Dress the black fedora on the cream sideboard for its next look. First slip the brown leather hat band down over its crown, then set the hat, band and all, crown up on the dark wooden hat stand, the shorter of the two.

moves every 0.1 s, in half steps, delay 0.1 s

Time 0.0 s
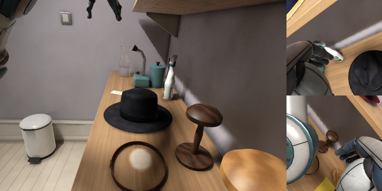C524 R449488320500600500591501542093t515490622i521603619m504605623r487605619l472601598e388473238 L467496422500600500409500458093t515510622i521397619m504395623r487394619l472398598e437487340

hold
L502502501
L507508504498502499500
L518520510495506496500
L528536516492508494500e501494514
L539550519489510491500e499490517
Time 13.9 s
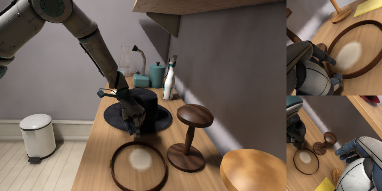C524 R449488320500600500591500542093t515490622i521603619m504605623r487605619l472601598e388473238 L499597379505598480429518568000t520451618i521410623m505471575r492474568l481471565e445490368

L498500499
hold
hold
hold
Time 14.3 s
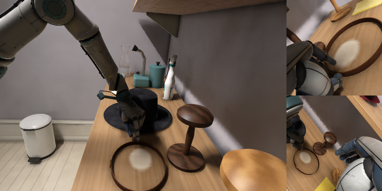C524 R448488320500600500591500542093t515490622i521603619m504605623r487605619l472601598e388473238 L499598379505598480429518568000t520451618i521410623m505471575r492474568l481471565e445490369

L503502500
L503506497
L503508497
L504508498
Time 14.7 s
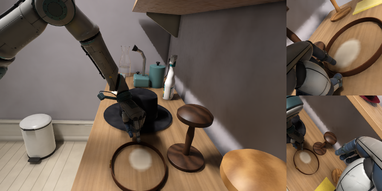C524 R449488320500600500591501542093t515490622i521603619m504605623r487605619l472601598e388473238 L499599379505598480429518568000t520451618i521410623m505471575r492474568l481471565e446491369

L504510498
L501510498
L500508500
L500508500
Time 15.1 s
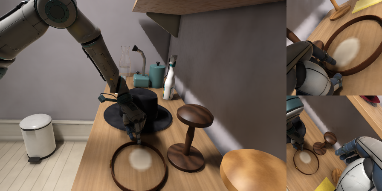C524 R449488320500600500591501542093t515490622i521603619m504605623r487605619l472601598e388473238 L500601378505598480429518568000t520451618i521410623m505471575r492474568l481471565e447493369

L500510500
L500510500
L500508500
L500508500
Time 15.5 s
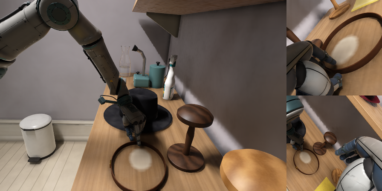C524 R449488320500600500591501542093t515490622i521603619m504605623r487605619l472601598e388473238 L500603378505598480429518568000t520451618i521410623m505471575r492474568l481471565e448494370

L500508500
L500510500
L500500500t499501501
Lt498504502
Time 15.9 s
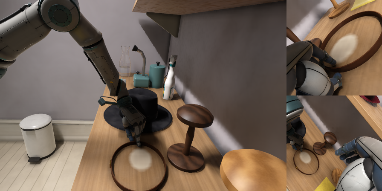C524 R448488320500600500591500542093t515490622i521603619m504605623r487605619l472601598e388473238 L500604378506598480429518568000t520449617i521410623m505471575r492474568l481471565e448495370

hold
Lt498502501
L500500500
Lt497502500
L500500500t497501499
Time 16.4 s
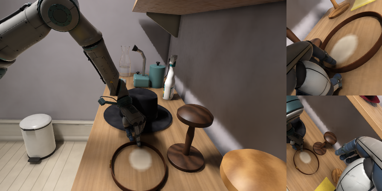C524 R449488320500600500591501542093t515490622i521603619m504605623r487605619l472601598e388473238 L500604378505598480429518568000t518451618i521410623m505471575r492474568l481471565e448494370

L500498500t497500498
Lt499500499
Lt501500501
Lt502500502
hold
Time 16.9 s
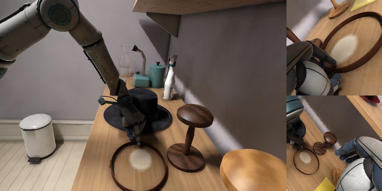C524 R449488320500600500591501542093t515490622i521603619m504605623r487605619l472601598e388473238 L500604378505598480429518568000t519451617i521410623m505471575r492474568l481471565e448494370

hold
Li500509501
Li501514501
Li502520500
Li501520499
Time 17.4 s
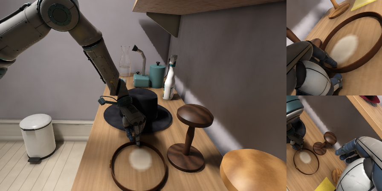C524 R449488320500600500591501542093t515490622i521603619m504605623r487605619l472601598e388473238 L500604378505598480429518568000t520451619i521418624m505471575r492474568l481471565e448494370

Li500519497
Li498519495
Lt500499499i498519494
Lt499497497i498518493
